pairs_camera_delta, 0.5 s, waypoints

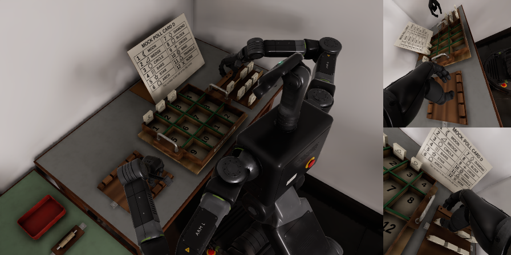R 172 -246 1487, -1 63 77, -79 -48 38, 27, tips 15 26 124, 24 68 125, 7 68 125, -10 41 66, -21 40 59. L -129 183 1126, -1 63 77, -28 74 -61, 30, tips 15 -25 124, 24 -70 125, 7 -69 125, -10 -41 66, -22 -39 60. Base. Camera 1150, 1 -64 -77

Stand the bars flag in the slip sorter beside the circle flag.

R: position x=+79 y=+27 z=+52 rotation rx=-0.2 ry=+0.2 rz=-0.2 grip=-1 thumb thumb_x=+0 thumb_y=+0 thumb_z=+0 little little_x=+0 little_y=+0 little_z=+0 | L: position x=+1 y=+0 z=-1 grip=+1 thumb thumb_x=+0 thumb_y=+1 thumb_z=+0 index index_x=+0 index_y=+0 index_z=+0 middle middle_x=+0 middle_y=+0 middle_z=+0 ring ring_x=+0 ring_y=+0 ring_z=-1 little little_x=+0 little_y=+0 little_z=+0 | base forward=+0 left=+0 turn_left=+0.0
